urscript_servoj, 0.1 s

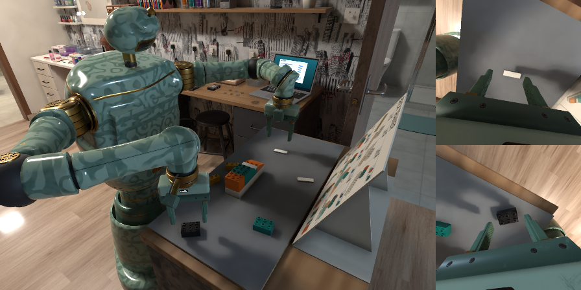R joints 111 45 -95 107 -119 109 78, 507 -200 62, -1 0 -100, -77 -63 1, 66. L joints 103 53 -82 102 132 -120 7, 527 278 73, -1 0 -100, 99 13 -1, 66. Torso joints 209. Base. Camera 856 -522 544, -52 68 -51, 81 59 -5
servoj([1.9432, 0.7821, -1.6503, 1.8700, -2.0839, 1.8942, 1.3610]) # right
rq_move(102) # right
servoj([1.8018, 0.9276, -1.4338, 1.7796, 2.3118, -2.1000, 0.1279]) # left
rq_move(103) # left
set_torso([0.209])
set_base([0.000, 0.000, 0.0000])

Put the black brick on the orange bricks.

servoj([1.8995, 0.7771, -1.6572, 1.8659, -2.1057, 1.8562, 1.3815]) # right
servoj([1.8015, 0.9271, -1.4338, 1.7787, 2.3116, -2.1000, 0.1274]) # left
set_base([0.000, 0.000, 0.0003])
